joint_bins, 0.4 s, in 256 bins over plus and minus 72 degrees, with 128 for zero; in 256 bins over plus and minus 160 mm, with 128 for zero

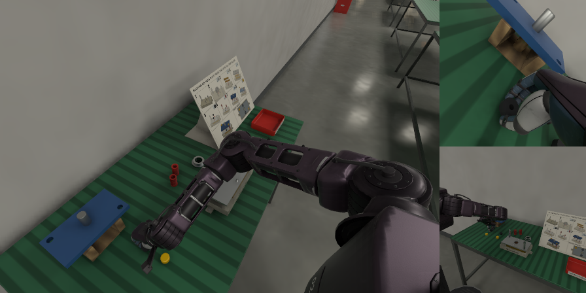R joints 67 26 -106 94 25 -66 96, 513 -41 812, 0 0 -100, 100 -5 0, 21, tips 12 23 104, 20 57 105, 5 55 105, -8 36 47, -18 35 42. Torso joints 714. Base. Camera 231 115 1493, 28 -67 -69, -90 -43 5

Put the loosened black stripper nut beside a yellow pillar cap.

128 128 128 128 128 128 128 65 126 109 134 129 138 131 128 136 131 128 128 128 128 128 128 128 128 128 128
